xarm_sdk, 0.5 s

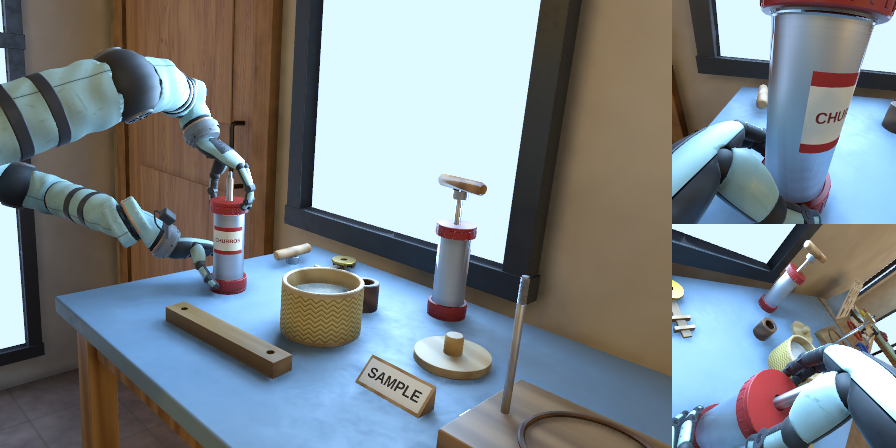R 627 -118 168, 0 0 -100, 34 -94 0, 61, tips 13 3 105, 18 76 106, 3 76 105. L 626 -114 19, 26 -72 -64, -94 -34 0, 61, tips 13 -3 104, 18 -77 106, 4 -78 105. Base. Camera 58 -967 387, 68 69 -24, 72 -69 7
right.set_servo_cartesian([627.4, -117.7, 168.2, 179.8, 0.1, 19.8])
right.set_gripper_position(643)
right.move_thumb(13.1, 2.7, 105.2)
right.move_index(18.0, 76.2, 105.5)
right.move_middle(3.0, 76.3, 104.7)
left.set_servo_cartesian([625.6, -114.4, 19.4, 180.0, -50.0, -70.1])
left.set_gripper_position(645)
left.move_thumb(12.9, -3.5, 104.5)
left.move_index(17.8, -76.8, 105.5)
left.move_middle(3.5, -77.6, 105.2)
base.move(0.0, 0.0, 0.0)

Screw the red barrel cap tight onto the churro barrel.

right.set_servo_cartesian([627.8, -117.5, 168.2, 179.9, 0.2, 24.2])
right.set_gripper_position(689)
right.move_thumb(12.8, 0.0, 105.0)
right.move_index(17.9, 77.9, 105.5)
right.move_middle(2.9, 79.0, 104.7)
left.set_servo_cartesian([625.6, -114.3, 19.3, 179.9, -50.0, -70.0])
left.set_gripper_position(487)
left.move_thumb(14.4, -30.8, 101.5)
left.move_index(17.4, -60.0, 104.6)
left.move_middle(3.7, -68.8, 104.6)
base.move(-0.1, 0.1, 0.0)
